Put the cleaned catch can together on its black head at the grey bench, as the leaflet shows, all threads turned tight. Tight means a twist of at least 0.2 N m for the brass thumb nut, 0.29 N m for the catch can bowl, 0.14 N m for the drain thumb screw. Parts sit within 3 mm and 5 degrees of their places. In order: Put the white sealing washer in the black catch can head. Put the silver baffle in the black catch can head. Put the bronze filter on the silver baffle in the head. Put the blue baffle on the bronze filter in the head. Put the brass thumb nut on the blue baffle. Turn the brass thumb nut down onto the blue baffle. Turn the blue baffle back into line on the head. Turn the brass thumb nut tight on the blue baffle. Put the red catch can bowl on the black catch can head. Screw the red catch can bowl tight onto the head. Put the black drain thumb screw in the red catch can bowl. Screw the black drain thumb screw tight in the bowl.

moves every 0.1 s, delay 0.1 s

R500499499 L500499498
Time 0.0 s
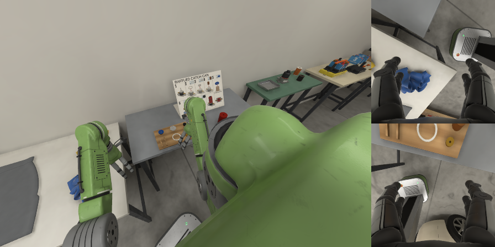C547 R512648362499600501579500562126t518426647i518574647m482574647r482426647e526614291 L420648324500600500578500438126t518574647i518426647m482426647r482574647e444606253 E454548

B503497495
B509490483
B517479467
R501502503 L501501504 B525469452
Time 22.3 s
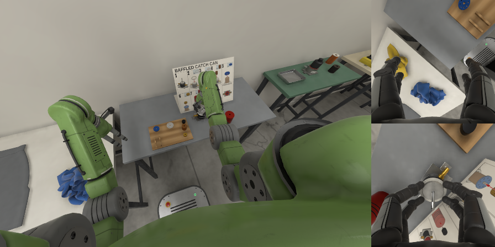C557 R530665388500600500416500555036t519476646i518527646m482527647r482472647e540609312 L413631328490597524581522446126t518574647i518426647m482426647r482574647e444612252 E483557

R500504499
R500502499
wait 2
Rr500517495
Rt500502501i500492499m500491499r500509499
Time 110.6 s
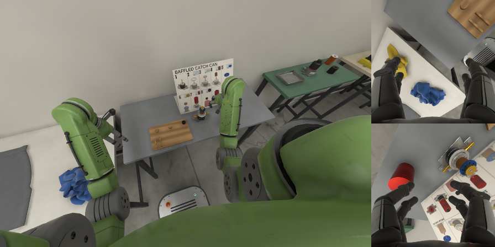C557 R555649382502594534408489537070t518456647i518542647m482542647r482458647e548632296 L413634328490597524581522446126t518574647i518426647m482426647r482574647e444614253 E483557

R523501492487454486500t500502500i500499500m500501500r500500501
R522502492484459490500t500502500i500505500m500505500r500495500
R522503493483464494500
R520505493485471498500t500499500r500494500
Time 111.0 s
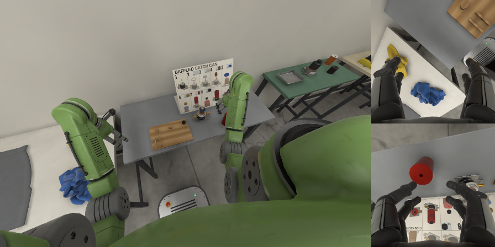C557 R564650379502599517403506475062t518459647i518537646m482537646r482463647e552625300 L413634328490597524581522446126t518574647i518426647m482426647r482574647e444614253 E483557

R517506494488478500500i500502500
R513508495492485500500
R508508496496489500500
R504506497498493500500
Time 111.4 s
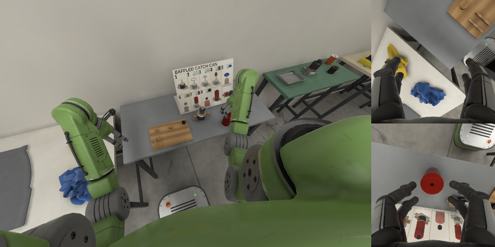C557 R571654377500600501415500447066t518459647i518541646m482540646r482459647e555617305 L413634328490597524581522446126t518574647i518426647m482426647r482574647e444614253 E483557

R501503498
hold
hold
hold
R500505498
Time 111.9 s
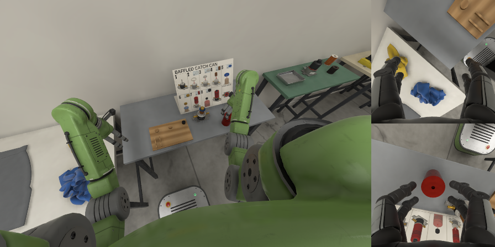C557 R572655377500600500418500443066t518459647i518541646m482540646r482459647e556617306 L413634328490597524581522446126t518574647i518426647m482426647r482574647e444614253 E483557

R501512498
R501518498
R500519499t500503500i500497500m500497500r500503500
R499516499t500505500i500495500m500495500r500505500
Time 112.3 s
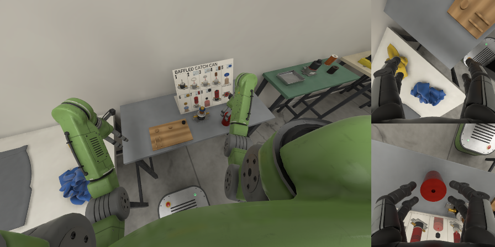C557 R572660376500600500417500443066t518459647i518541646m482540646r482459647e556620305 L413634328490597524581522446126t518574647i518426647m482426647r482574647e444614253 E483557

R499511499t500505500
R500505498i500495500m500495500r500505500
R500501498t500509498i500487498m500487498r500513498
R500500499t500503500i500496500m500496500r500504500
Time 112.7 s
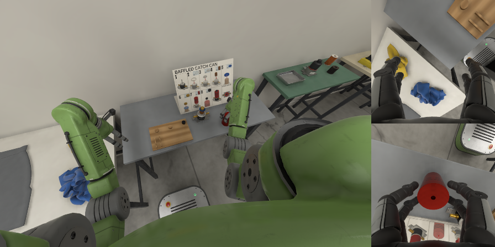C557 R572665376500600500417500444057t518464647i518536646m482536646r482464647e555623304 L413634328490597524581522446126t518574647i518426647m482426647r482574647e444614253 E483557

R500500499t500499500i500502500m500502500r500498500
Rm500506501
Rt500502501i500501501m500501501r500499501
Rt500505500i500500501m500500501r500500501
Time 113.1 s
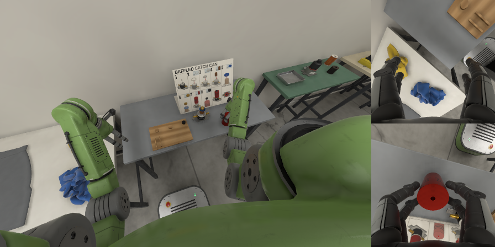C557 R572666376500600500417500444053t518465646i518534646m482533646r482466646e555623304 L413634328490597524581522446126t518574647i518426647m482426647r482574647e444614253 E483557

Ri500500501m500500501r500501500
Rt500505500i500501500m500501500r500500499
Rt500503500i500495499m500495499r500505499
Rt500509498i500485497m500485497r500515497
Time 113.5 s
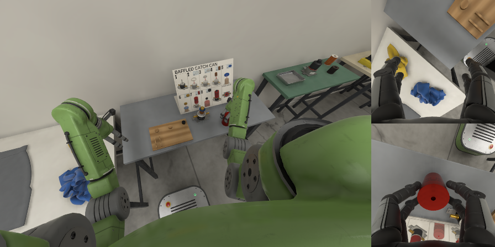C557 R572666376500600500417500444049t518470647i518534647m482534647r482466647e555623304 L413634328490597524581522446126t518574647i518426647m482426647r482574647e444614253 E483557

Rt500514495i500476493m500476493r500524494
Rt500517494i500476493m500475493r500523493
hold
Rm500477493
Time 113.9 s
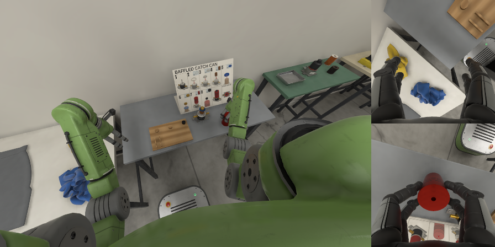C557 R572666376500600500417500444041t519473646i518529646m482530646r482472646e555623304 L413634328490597524581522446126t518574647i518426647m482426647r482574647e444614253 E483557

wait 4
R499498499
hold
hold
R500498499
hold
R499497499500499500500
R498490498501496500500
R496481498502492499500
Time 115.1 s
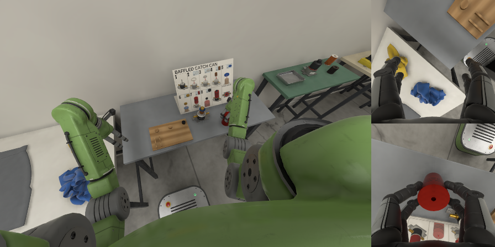C557 R572665376500600500418500443041t519473646i518529646m482530646r482472646e555623304 L413634328490597524581522446126t518574647i518426647m482426647r482574647e444614253 E483557

R491474498507485498500
R486471498511478496500
R483471499514470494500
R481472501515464492500
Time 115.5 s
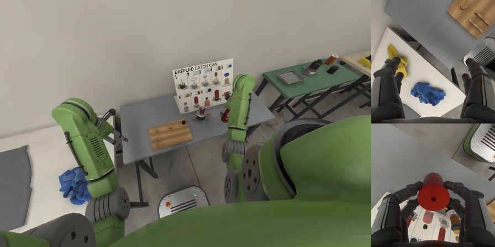C557 R568654376503599512436511424041t519473646i518529646m482530646r482472646e553622300 L413634328490597524581522446126t518574647i518426647m482426647r482574647e444614252 E483557

R480475503513459490500
R479478504510455487500
R480480504507452486500
R480483504503451486500
